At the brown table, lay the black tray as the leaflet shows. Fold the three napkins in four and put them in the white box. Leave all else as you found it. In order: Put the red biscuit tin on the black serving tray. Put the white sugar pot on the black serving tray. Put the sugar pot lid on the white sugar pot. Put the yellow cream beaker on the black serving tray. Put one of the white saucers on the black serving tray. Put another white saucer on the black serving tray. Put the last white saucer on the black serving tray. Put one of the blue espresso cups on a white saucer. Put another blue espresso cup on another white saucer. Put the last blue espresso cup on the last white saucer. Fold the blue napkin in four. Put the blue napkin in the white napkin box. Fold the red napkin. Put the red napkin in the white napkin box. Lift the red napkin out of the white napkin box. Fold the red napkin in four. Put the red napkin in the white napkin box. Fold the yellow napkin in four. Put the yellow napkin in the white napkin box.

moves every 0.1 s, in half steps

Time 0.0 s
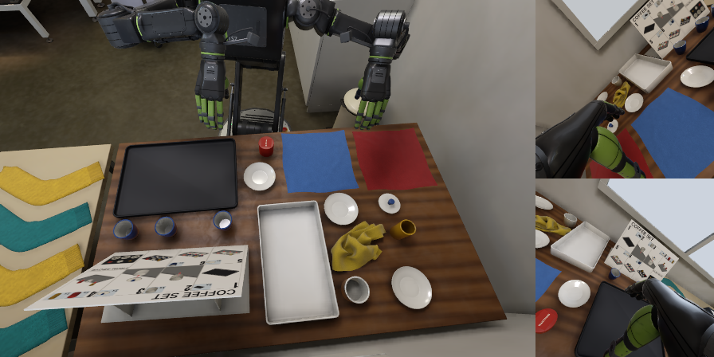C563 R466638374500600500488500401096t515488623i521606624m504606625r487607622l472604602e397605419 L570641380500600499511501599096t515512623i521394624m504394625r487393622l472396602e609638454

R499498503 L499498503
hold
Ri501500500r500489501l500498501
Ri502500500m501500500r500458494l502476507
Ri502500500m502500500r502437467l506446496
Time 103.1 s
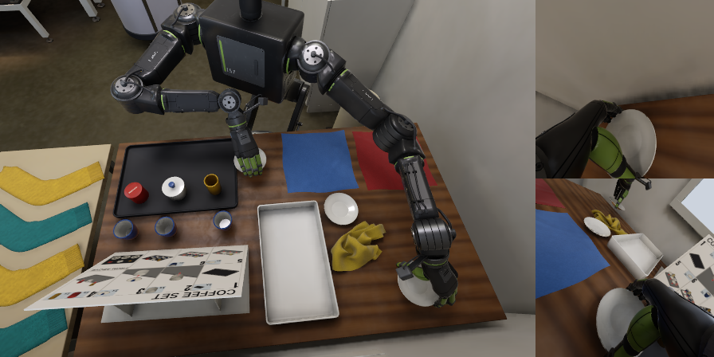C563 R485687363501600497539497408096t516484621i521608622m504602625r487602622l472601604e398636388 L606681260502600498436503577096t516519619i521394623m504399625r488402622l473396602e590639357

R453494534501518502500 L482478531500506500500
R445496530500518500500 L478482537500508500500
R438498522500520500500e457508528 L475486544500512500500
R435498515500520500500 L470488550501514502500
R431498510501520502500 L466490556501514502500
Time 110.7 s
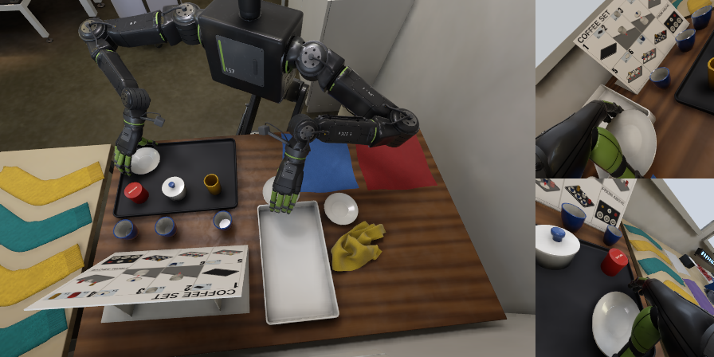C563 R387691364499600498451498413096t515476616i521617617m504619618r487618614l472616594e356632450 L511673324499600498532503595096t515518620i522393623m505399626r487402622l472394601e594640362

R501458502e498476501 L491496506
R501456502 L484494508500502500500e489504487
R500456500t500501500m500499500l500499501 L477494511500504500500
R500456494500498500500 L467494515500506500500
R497460488t500501501r500499501 L461494520500508500500
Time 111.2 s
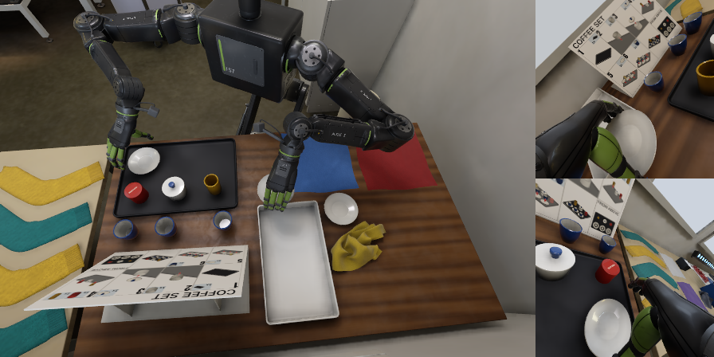C563 R387679364499600498452497412096t515477616i521617617m504618618r487618614l472615594e355627450 L505673327499600498536502593096t515518620i522393623m505399626r487402622l472394601e589642358

R496462478500496500500t500503502i500498501m500499501 L453492523500510500500
R496466467500494500500t500500501i500497502m500497502r500498502l500498502 L446490526500510500500
R496470458502492499500t500502501i500499500m501500500 L442490527500510500500
R494472451502490499500t500505502i500498501m500499500r500497502l500497502 L440490528500510500500
R492474443500488500500t500502501i500501500 L440490528500510500500t498491501m500509500
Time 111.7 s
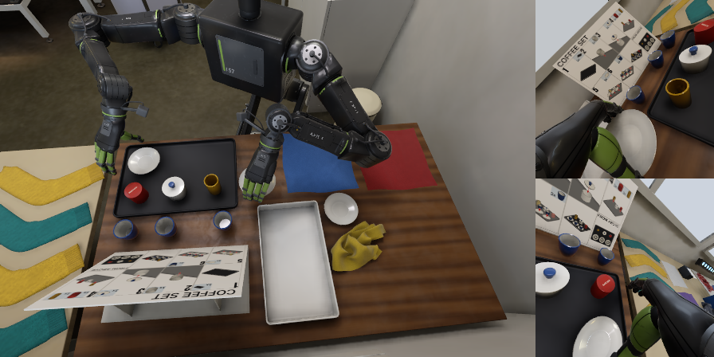C563 R385671353499600499457499410096t515480618i521615618m504617619r487616617l472612597e357624442 L490671333499600498544502590096t515518620i522393623m505399626r487402622l472394601e574649348

R493476438500488500500t501502501i500498501m500498501r500496502l500497502 L440490528498512501500
R493478438500488500500t501498499i500497502m500497503 L442490527498512501500
R493480438500490500500t500502502i500496503m500497503r500497502l500497502 L442492527500510500500e430502474
R493480445500490500500i500497502m500496503 L441492530500510500500
R494482453498492501500t500504502i500496502m500496502r500498501 L442494532500510500500e434494479
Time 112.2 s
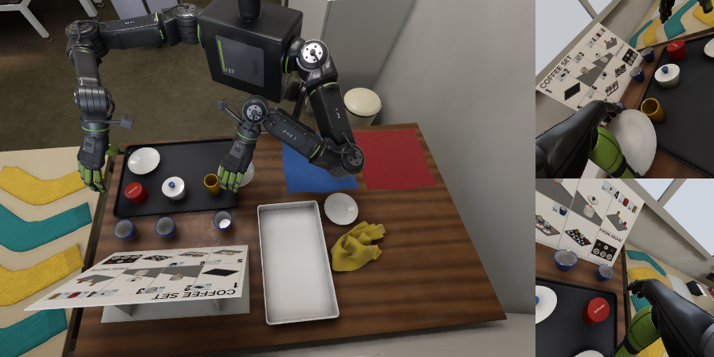C563 R383666336500600501468501405096t515482620i521612621m504613622r487611619l472608599e360622429 L473669341499600498554502584096t516518619i522393623m504399625r487402622l472394601e554651340

R496486463498494501500t500505501 L442496532500508500500e439486481
R498490473500494500500t500501500i501500500m500499500l500500501 L442496532501508502500e441472482
R499492481t500505501i500498500m500499500 L443496531501508502500e441478487
R500494489498498501500t500511503i500495501m500497500 L444498533500508500500e438482490
Rt500516504i499493503m500496501 L444500533500508500500e439476494
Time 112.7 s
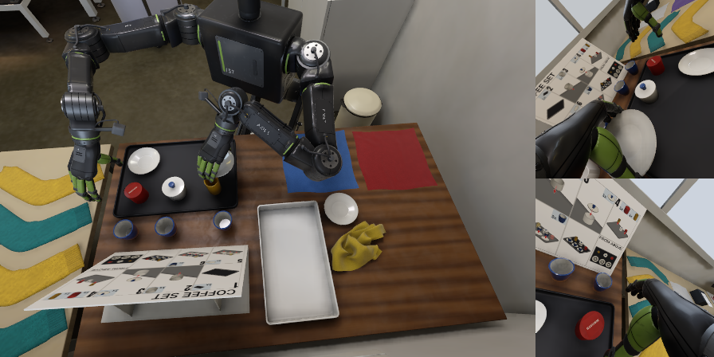C563 R382664329500600501472501404096t515488622i521608622m504610623r487610620l472608600e363621424 L458669348499600498559502580096t516518619i522393623m504399625r487402622l472394601e537646336

Ri500495502 L444500533499508503500e440486500
Rt500507501 L445500535499506503500e437496503
Rt500485496i500506498m500503500 L445502535500506500500e436498506
Rt500483496i500507498 L444502533500508500500
L444500533501508502500
